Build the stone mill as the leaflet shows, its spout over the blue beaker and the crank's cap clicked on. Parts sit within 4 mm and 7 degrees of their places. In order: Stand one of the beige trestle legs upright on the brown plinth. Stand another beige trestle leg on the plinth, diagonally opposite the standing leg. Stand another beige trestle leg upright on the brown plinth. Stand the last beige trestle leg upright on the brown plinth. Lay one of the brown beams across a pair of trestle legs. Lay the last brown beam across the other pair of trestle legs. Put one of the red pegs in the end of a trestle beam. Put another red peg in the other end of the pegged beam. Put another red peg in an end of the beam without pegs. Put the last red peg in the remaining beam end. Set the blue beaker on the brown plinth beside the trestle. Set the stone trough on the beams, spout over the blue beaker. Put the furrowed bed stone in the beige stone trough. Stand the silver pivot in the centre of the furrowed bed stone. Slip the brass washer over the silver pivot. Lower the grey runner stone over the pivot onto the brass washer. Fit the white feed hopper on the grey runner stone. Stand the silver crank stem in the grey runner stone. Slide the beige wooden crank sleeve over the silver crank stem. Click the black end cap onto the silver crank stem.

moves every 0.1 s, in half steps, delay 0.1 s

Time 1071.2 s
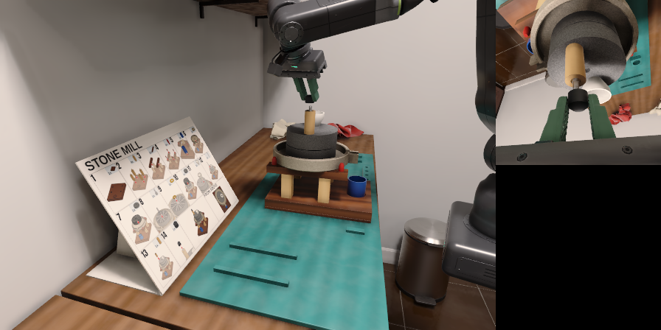C521 R537535458535584543422500563023e602460412

R502500499
hold
R503500501
R503502503499500503500
R505506502
R505510502
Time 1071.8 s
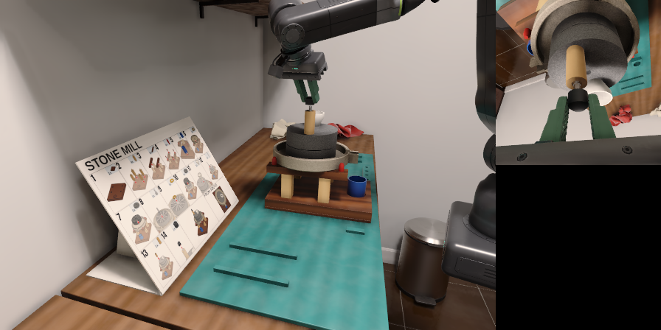C521 R537536458534584542422500563023e602460412

R503512501
R503516501
R502518499
hold
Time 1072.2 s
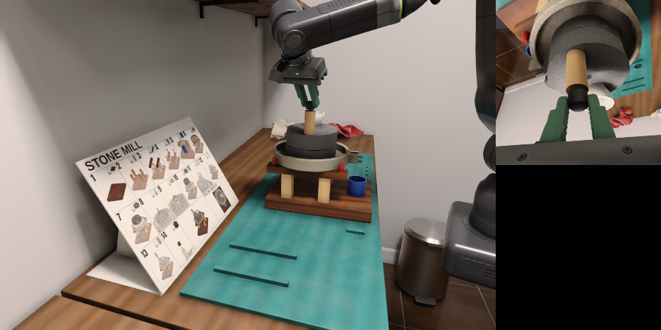C521 R537539459534584542422500563023e602460412

R502504499
hold
hold
R503506503
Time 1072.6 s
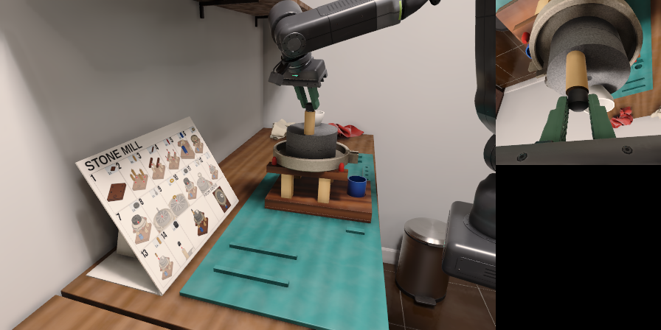C521 R537540458534584542422500563023e601461412

R503510503
R503512503
R503514503
R503516503
R503514503
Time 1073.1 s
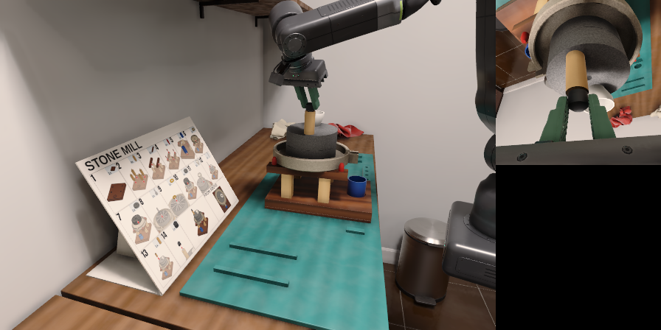C521 R537540459534584543422499563023e601461412

R503508501
R502500499
R502488499
R503476501
R504470500
